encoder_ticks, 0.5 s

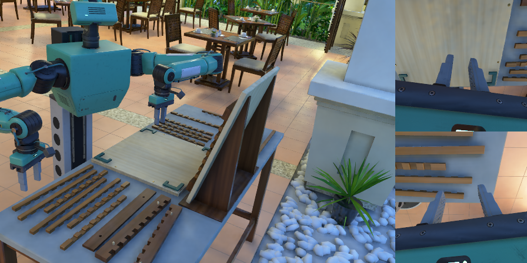R joints 53 83 -48 110 88 -96 -1, 474 -506 151, 0 0 -100, 45 -89 0, 55. L joints 102 31 -90 117 -79 90 -90, 464 65 224, 1 0 -100, 6 -100 0, 26. Torso joints 611. Base. Camera 1467 -943 863, -56 71 -43, 74 66 13
2652,2993,1497,3302,3046,958,2036,55,3209,2395,1023,3380,1155,3077,1025,26,611,0,0,2048

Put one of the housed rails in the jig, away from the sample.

2740,2839,1345,3222,2964,994,1830,55,3154,2601,980,3549,1072,3047,1020,26,611,0,0,2048
